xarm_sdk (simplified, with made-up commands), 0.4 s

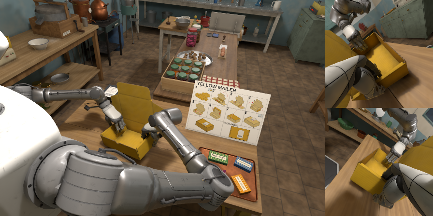R 550 -70 93, -1 -7 -100, 2 100 -7, 21, tips 16 33 133, 21 70 135, 6 70 135, -11 69 131. L 556 171 45, 0 -7 -100, 3 100 -7, 18, tips 16 -33 134, 25 -67 135, 7 -68 136, -11 -66 131. Base. Camera -33 -444 885, 68 37 -63, 51 -86 5
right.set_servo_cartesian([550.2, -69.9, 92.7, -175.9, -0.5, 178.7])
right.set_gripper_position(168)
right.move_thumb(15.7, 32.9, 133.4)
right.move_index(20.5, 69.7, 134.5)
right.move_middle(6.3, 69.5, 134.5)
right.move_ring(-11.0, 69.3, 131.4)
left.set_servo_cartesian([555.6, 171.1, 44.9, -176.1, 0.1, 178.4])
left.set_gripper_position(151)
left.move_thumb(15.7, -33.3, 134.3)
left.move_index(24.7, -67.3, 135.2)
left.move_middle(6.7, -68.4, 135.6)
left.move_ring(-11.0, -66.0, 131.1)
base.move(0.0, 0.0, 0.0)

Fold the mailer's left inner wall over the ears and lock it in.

right.set_servo_cartesian([516.2, 7.0, 131.3, -175.6, -2.5, 161.4])
right.set_gripper_position(402)
right.move_thumb(13.1, 19.1, 134.3)
right.move_index(25.0, 84.1, 135.6)
right.move_middle(6.3, 82.9, 135.4)
right.move_ring(-11.0, 83.5, 131.2)
left.set_servo_cartesian([555.7, 172.4, 44.6, -174.8, 0.1, 179.0])
left.set_gripper_position(9)
left.move_thumb(19.8, -59.7, 124.2)
left.move_index(23.1, -52.3, 130.0)
left.move_middle(6.1, -59.0, 131.7)
left.move_ring(-11.0, -62.1, 129.9)
base.move(0.1, -0.1, 0.0)
